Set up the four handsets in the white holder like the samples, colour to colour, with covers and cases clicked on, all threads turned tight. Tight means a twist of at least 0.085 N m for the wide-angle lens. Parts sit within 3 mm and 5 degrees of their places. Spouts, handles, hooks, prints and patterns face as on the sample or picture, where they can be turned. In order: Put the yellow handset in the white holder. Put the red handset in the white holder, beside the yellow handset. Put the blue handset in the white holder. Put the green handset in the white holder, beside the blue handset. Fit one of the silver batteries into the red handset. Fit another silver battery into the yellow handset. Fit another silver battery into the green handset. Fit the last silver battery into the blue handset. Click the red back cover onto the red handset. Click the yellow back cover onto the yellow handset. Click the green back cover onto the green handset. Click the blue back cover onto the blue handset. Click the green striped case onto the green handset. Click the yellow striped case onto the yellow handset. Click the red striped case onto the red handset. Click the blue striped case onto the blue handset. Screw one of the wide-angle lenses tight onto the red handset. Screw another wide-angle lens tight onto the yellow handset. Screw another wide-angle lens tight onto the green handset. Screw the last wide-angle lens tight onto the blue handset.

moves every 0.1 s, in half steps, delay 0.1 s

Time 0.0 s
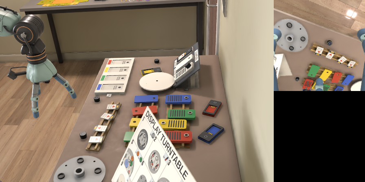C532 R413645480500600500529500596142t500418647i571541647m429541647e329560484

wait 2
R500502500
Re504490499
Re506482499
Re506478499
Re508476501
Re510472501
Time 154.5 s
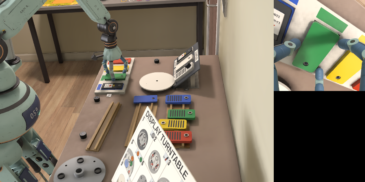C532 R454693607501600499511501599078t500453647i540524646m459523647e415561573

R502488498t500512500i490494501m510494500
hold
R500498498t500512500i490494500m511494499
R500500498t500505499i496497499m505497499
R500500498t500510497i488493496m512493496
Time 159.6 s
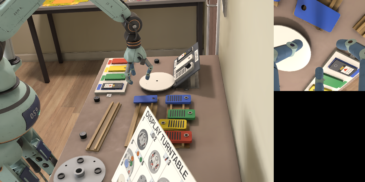C532 R484677563500600500401500510071t500457647i538522647m462521647e423556545

R500500500
hold
hold
B505495501
B514487502
R502502496500500500500 B522479503
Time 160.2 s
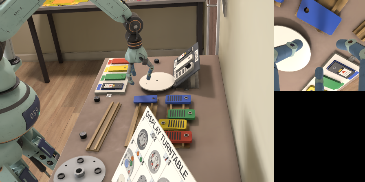C532 R485677562500600500400500508071t500457647i538522647m462521647e424556543

B527475503
B526475503
B521480502
B512488502
hold
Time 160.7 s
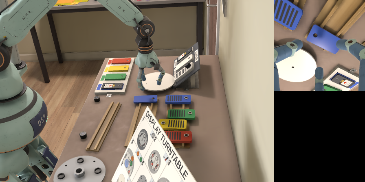C532 R496677549500600500400500507071t500457647i538522647m462521647e435556531

R498498504
hold
hold
hold
hold
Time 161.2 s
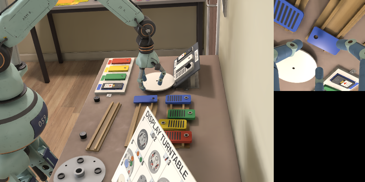C532 R496677549500600500400500507071t500457647i538522647m462521647e435556530

hold
R500514500
R500528498
R500534498
R500530498
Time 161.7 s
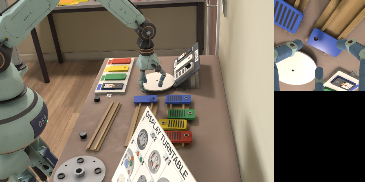C532 R497680549500600500400500507071t500457647i538522647m462521647e437557530

R498518500
R498506500
R500500500
hold
R500502500
R498514500
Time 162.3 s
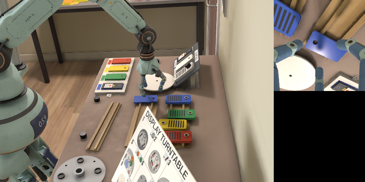C532 R497684549500600500400500507071t500457647i538522647m462521647e438560531

R498528498
R498536498
R498538498
R498534500
R498526500
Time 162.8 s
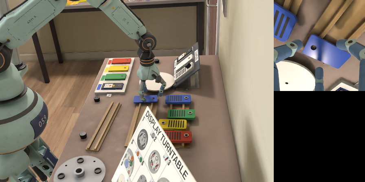C532 R496691548500600500400500507071t500457647i538522647m462521647e441564531

R500514500
hold
hold
Rt500506500i495497500m505497500
Rt500512500i490494500m511494500
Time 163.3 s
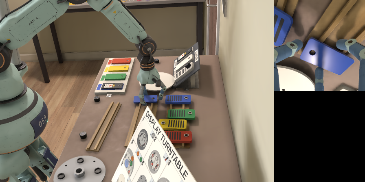C532 R496695548500600500400500507070t500457647i537522647m463521647e442566531

Rt500512500i489494500
Rt500503499i496498499m504498499
Rt500502498i495497498m505497498
hold
hold
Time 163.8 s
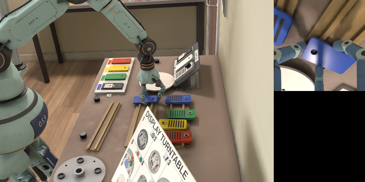C532 R496695548500600500400500507057t500465646i532518647m468518647e442566531

Ri495498499m505498499
hold
R500496500
R500482500
R496462502
R478446509
R457440520
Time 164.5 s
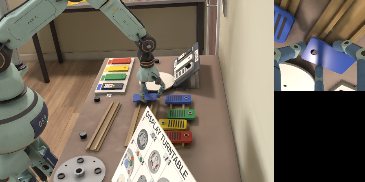C532 R496691548500600500400500507057t500464646i532518647m468518647e441563531

R442446540
R431458557498502500500
R429474567
R427490573500504502500
R429502573
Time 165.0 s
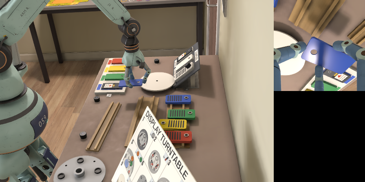C532 R480678560501600499400501508057t500464646i532518647m468518647e428549536

R431512571502504502500
R435530565
R444546556500504500500
R456544544
R469530531
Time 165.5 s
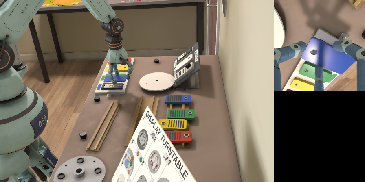C532 R461684578501600499401501511057t500464646i532518647m468518647e423550548

R483516513
R496504504
hold
hold
R502512498502502502500
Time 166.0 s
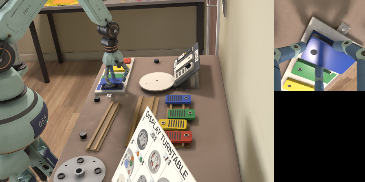C532 R457688582500600500401500512057t500464646i532518647m468518647e423552552

R502522498502502504500
R500522498
R500518500500500502500t500502500i494499499m506499499
R500516500
R500514500
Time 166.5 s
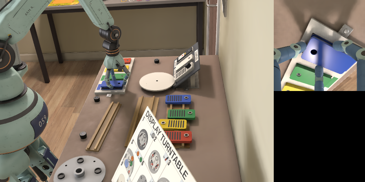C532 R457693582498600500401498513057t500464646i532518647m468518647e426555553

hold
hold
hold
hold
R500488500
R500478500
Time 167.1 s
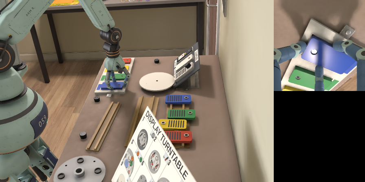C532 R457694582498600500401498513057t500465646i532519647m468518647e427556553

R498484500
hold
R500500500
hold
hold
R500506500
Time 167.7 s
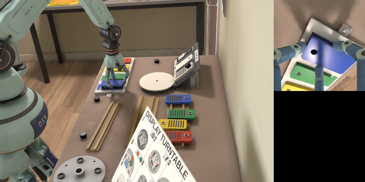C532 R457691582498600500401498513057t500464646i532519647m468518647e425554552

R500512500500500498500
R500514500
R500512498
R500508500
hold
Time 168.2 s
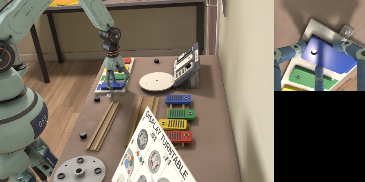C532 R457694582499600500401499513057t500464646i532519647m468518647e426556553

R500500500
hold
Rt500501500i496499499m504499499
Ri499500500m501499500
Rt500499500i501501500m499501500
Rt500497500i503502500m497502500
Rt500496500i503502500m497502500
hold
Rt500498500
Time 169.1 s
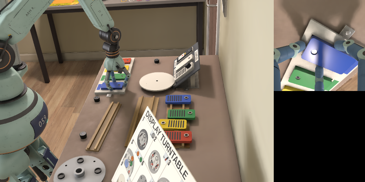C532 R457694582499600501401499513063t500462646i535520647m465520647e426556553

hold
R500498500t500499500
R500492500
R500484500
R496484500
R492488502t500506500i495497500m506497500
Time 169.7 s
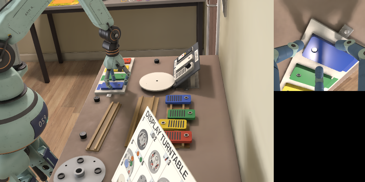C532 R457692582499600501401499513066t500459646i536521647m464520647e426555553

R492492502t500512500i489494500m511494500
R492496502t500512500i489494500m511494500
R492500502t500510500i490494500m510495500
R492500502500498498500t500508497i489494496m511494496
R492500502t500503500i496498500m503498500
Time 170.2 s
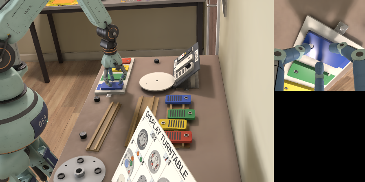C532 R455691582499600501401499512037t500474646i523514647m477513647e424553552

R490502502t500508498i490494496m510494496
R492502500t500499502i502501502m498501502
R492502500t500498501
R490502502m495503502
R492504502498500500500
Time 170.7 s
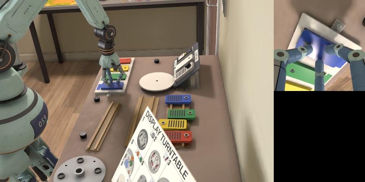C532 R452691583500600501401500512030t500477646i520512647m480511647e423552553

R496508502i501500500
R498512500
R500516500
R500522500
R500526500
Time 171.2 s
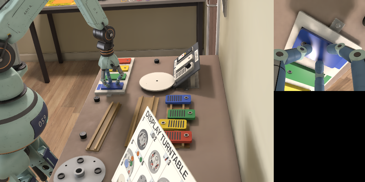C532 R451693583500600500401500512033t500476646i521512646m479512646e423553554

R500532498
R500534498t500503499i495497499m505497499
R498536498t500508498i490494497m510494497
Rt500513496i483490493m517490493
Rt500515494i482489491m518489491
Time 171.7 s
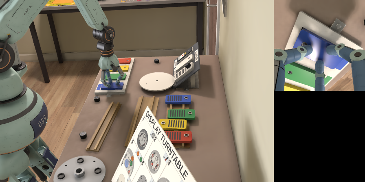C532 R452693583501600500401501512024t500479644i516510644m484510644e423554554

R492524500t500506499i494496497m505496497
R488512499t500491504i513507505m487507505
R490494500t500480507i522513508m478514508
R494480500t500479506i520512506m480512506
R500472498t500482504i516510504m483510504
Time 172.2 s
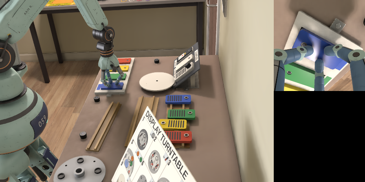C532 R451693583501600500401501512023t500479643i516509643m484509643e423554554

R500470498t500494501i507504501m493504501
R500476500t500501500i502501500m498501500
R500484502
R500492502
hold
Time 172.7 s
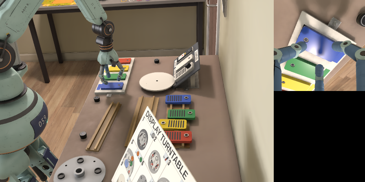C532 R451687583500600500401500512054t500465647i530517647m470518647e420549552

hold
R513492489500508500500t500494500i505503500m495503500
R527484477500516500500t500482500i515509500m485509500
R542474464500526500500t500483500i515509500
R556468452500536500500m490506500
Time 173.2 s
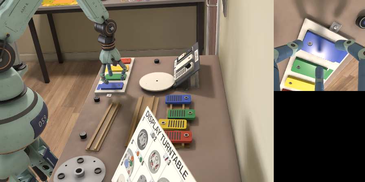C532 R455684580500600500402500520075t500454647i539522647m461523647e421548550

R564472447500540500500
R569480443500542500500
R571490441500542500500
R571496439500542500500
R571500439498542500500
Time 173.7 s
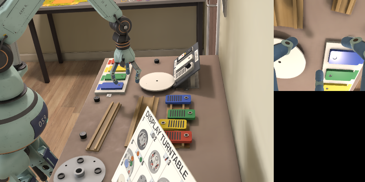C532 R474678564500600501417499556089t500447647i546527647m455526647e425547539

R573500439498542498500
R573500439500542498500
R573500439500542500500
R573502439498542500500
R573500439498542498500
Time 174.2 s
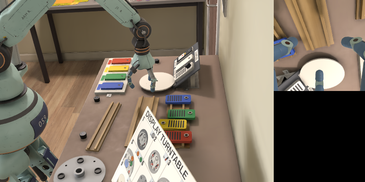C532 R494678548499600500446499584089t500447647i546527647m455526647e434554530

R573500439500542498500
R573500439500542500500
R571504441500542500500
R571508441500542498500
R567516443498540498500
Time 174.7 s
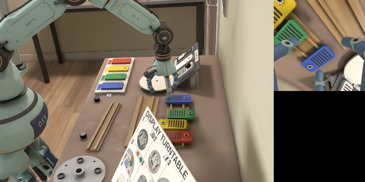C532 R514678531499600500484499599090t500447647i546527647m455526647e443565522

R560522449498536500500
R548522462500528500500
R533518471500522498500
R517510487
hold
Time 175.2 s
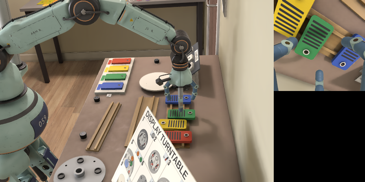C532 R527683520500600500512500599090t500447647i546527647m455526647e451580516

hold
R498500500500500500500
hold
R500506496t500512500i490494500m510494500
R498516492
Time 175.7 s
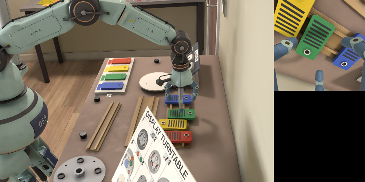C532 R527683520500600500512500599089t500448647i546526647m455526647e451580516

R496524490t500512500i490494500m510494500
R497526488t500512500i490494500m511494500
R498520490t500511500i489494500m510494500
R498510496t500506500i495497500m505497500
Rt500503500i495497500m504498500
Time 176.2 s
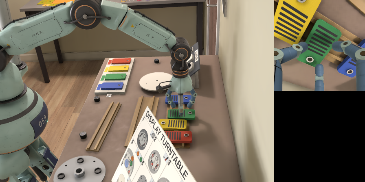C532 R527689517500600500512500599052t500467647i531518647m470517647e452583514

Rt500505498i495497498m506497498
Rt500501500i498499500m502499500
R500504500t500499500
R500510500
R500514502m499500500
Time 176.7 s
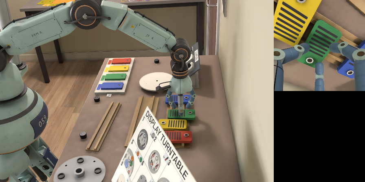C532 R527690517500600500512500599043t500470647i526515647m475515647e452583514

R502512502
R502508504
R502504508
R499502512
R499502512
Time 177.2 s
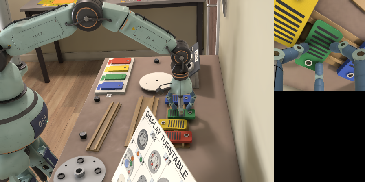C532 R527692519500600500512500599044t500470647i526515647m474515647e452585515

R502502510
R502500508m500501500
R502494506
R500484504
R500482502
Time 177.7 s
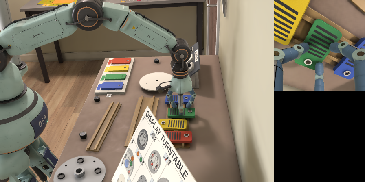C532 R527691521500600500512500599044t500470647i526515647m474515647e452585516

hold
hold
hold
R500486500t500488500i510506500m490506500
R500472502t500476500i521512500m479512500
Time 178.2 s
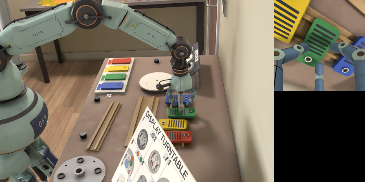C532 R527689521500600500512500599045t500469647i526515647m474515647e452584516

R502470508t500478500i520511500m480511500
R501480512
R502488510
hold
hold
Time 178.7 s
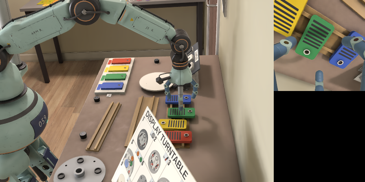C532 R527683523500600500512500599093t500445647i547527647m453527647e451580517

hold
R500516498
R500530498
R500538498
R500540498
R500536500
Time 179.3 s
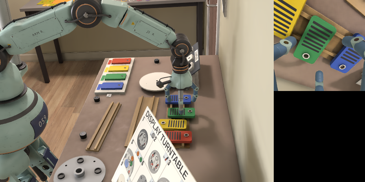C532 R527688523500600500512500599094t500445647i548527647m452527647e452584517

R500526500
R498514500
hold
R500500500
Rt500506500i495498500m505497500
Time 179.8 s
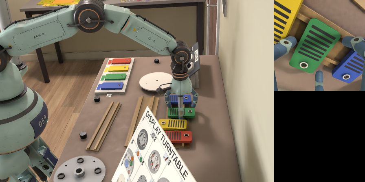C532 R527694523500600500512500599094t500445647i548527647m452527647e453587517

Rt500512500i490495500m510494500
Rt500511500i500501500m510494500
Rt500512500m510494500
Rt500501500i497497500m501499500
Rt500503499i490493499m504496499
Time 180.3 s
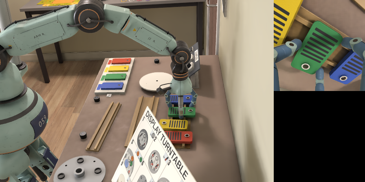C532 R527694523500600500512500599079t500456647i545527647m461524647e453587517

Rt500505498i487491498m507493498
Rt500507499i492495499
Rt500510499m507493499
Ri498497500m505493499
Rt500509499i498495500
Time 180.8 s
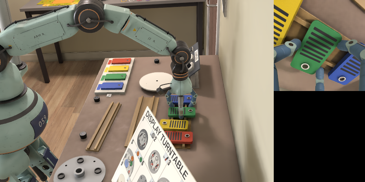C532 R527694523500600500512500599072t500455647i537524646m464522646e453587517

R500498500t500508499i499495500m504492499
R500482500t500507499i500495500m502492499
R496462504i500496500m502493499
R481448521t500507499i501496500
R464444543t500507499m501495500
R451450560i501497500
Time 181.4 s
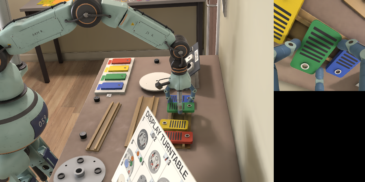C532 R526689524500600500512500599073t500454647i538523647m463522646e451581518

R441460570t500506499
R435474575
R433486577
R433496579
R435500577
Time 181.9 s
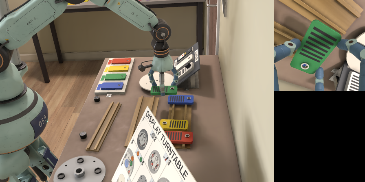C532 R509678544501600500512500599074t500453647i538523647m463522647e441563527

R435500577
R433500577
R433500579
R433498579
R433500579500498502500
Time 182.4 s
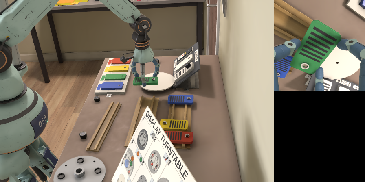C532 R491678565501600500512500599074t500453647i538523647m463522647e433556538

R433500579m501496499
R433502577
R433506577
R435514577
R437522577
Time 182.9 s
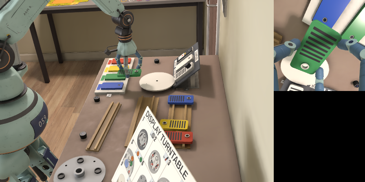C532 R472679587500600500511500599074t500453647i538523647m463522646e425553550

R439532571
R443538564
R456532550
R470522535
R485512517
